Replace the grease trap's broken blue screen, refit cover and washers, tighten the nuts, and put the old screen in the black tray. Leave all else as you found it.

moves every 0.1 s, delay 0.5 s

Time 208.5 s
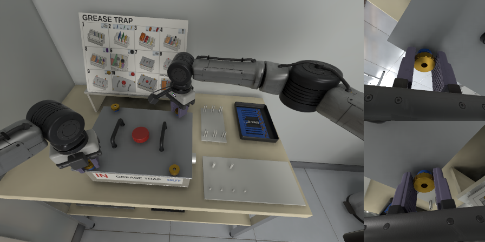C547 R505609362500600500441500581028e582555336 L443609306500600500594500534028e409553232

R499500501500559500500e500500499 L500500500500559500500
R499500501500559500500 L500500500500559500500
R499500501500559500500 L500500500500559500500
R499500501500560500500e499499500 L500500500500559500500
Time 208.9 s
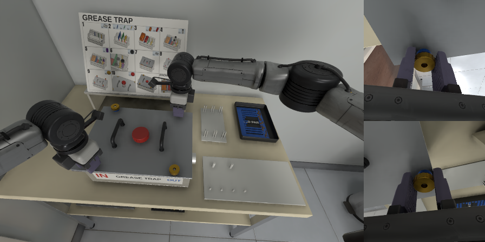C547 R506609362500600500525500597028e582555336 L443609306500600500586500449028e409553232

R499500501500560500500 L500500500500560500500
R500500501500559500500 L500500500500560500500
R500500501500559500500 L500500500500559500500
R500500501500559500500e500500500 L500500500500559500500
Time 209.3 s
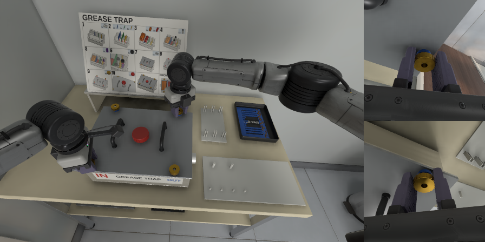C547 R505609362500600500590500543028e582555335 L443610306500600500516500401028e409552232

R500500501500559500500 L500500500500559500500
R500500501500560500500 L500500500500560500500
R500500501500556500500e500501500 L500500500500555500500
R500500501500535500500 L500500500500535500500
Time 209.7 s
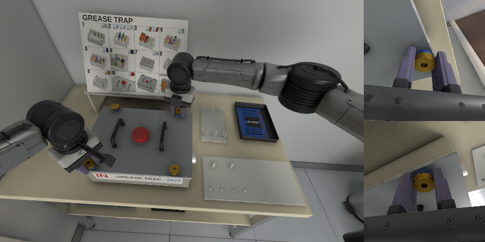C547 R505610362500600500591500458028e582556335 L443610306500600500434500425028e409553232

R500500501500513500500
L500500500500502500500
hold
R500500500500500500510 L500500500500500500510
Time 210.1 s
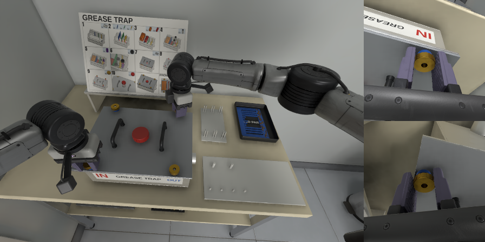C547 R505610362500600500527500404028e582557335 L443610306500600500400500502028e409553233

R500500500500499500508 L500500500500500500508
hold
hold
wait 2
R500500500500496500500 L500500500500496500500
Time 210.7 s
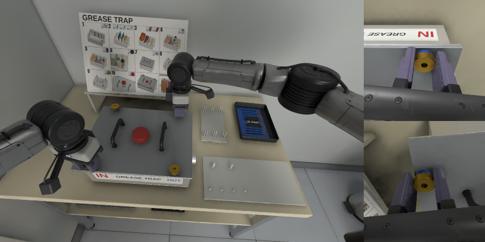C547 R505610362500600500505500400028e582557335 L443610306500600500403500522028e409553233

R500500500500476500500 L500500500500476500500
R500500500500454500500 L500500500500454500500
R500500500500443500500e499497500 L500500500500443500500e499497500
R500500500500441500500 L500500500500441500500
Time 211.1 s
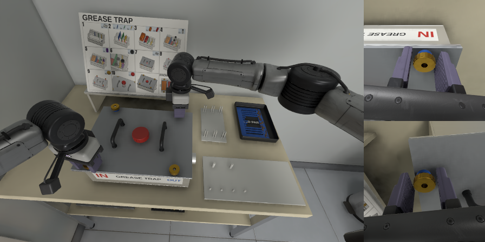C547 R505610362500600500506500400036e582557335 L443610306500600500403500522036e409553232

R500500501500441500500 L500499500500441500500
R500500500500441500500e500498500 L500500500500441500500
R500500500500441500500 L500500500500441500500
R500500500500441500500 L500500500500441500500
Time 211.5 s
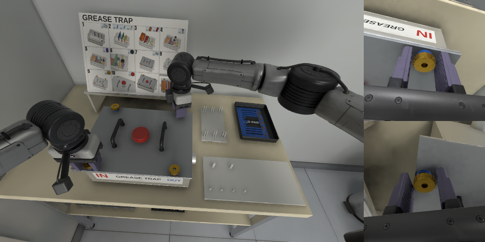C547 R505610362500600500540500408036e582557335 L443610306500600500401500488036e409553232

R500500500500441500500e500498500 L500500500500441500500
R500500500500441500500 L500500500500440500500
R500500500500441500500 L500500500500441500500
R500501500500441500500e500499500 L500500500500441500500
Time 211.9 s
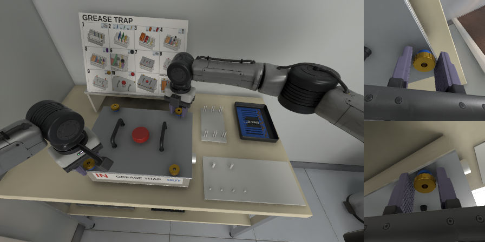C547 R505610362500600500596500472036e582556335 L443610306500600500445500416036e409552232

R500500500500441500500 L500500500500441500500
R500499500500441500500 L500500500500441500500
R500500500500441500500e501499500 L500500500500441500500
R500500500500441500500 L500500499500441500500
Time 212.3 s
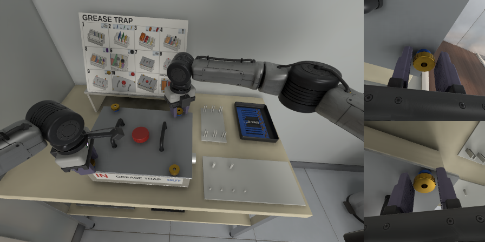C547 R505609362500600500583500555036e582555335 L443609306500600500530500405036e409552232

R500500500500440500500 L500500500500440499500
R500500500500441500500e500498500 L500500500500441499500e499496501
R500500500500441500500 L500500500500441500500
R500500500500441500500 L500499501500441500500
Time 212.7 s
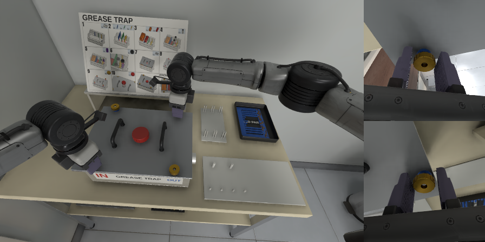C547 R505610362500600500511500599036e582555335 L443610306500600500592500461036e409553232

R500500500500441500500e500499500 L500501500500441500500
R500500500500441500500 L500500500500441500500
R500500500500441500500 L500500500500441500500
R500500500500441500500e501500500 L500500500500441500500
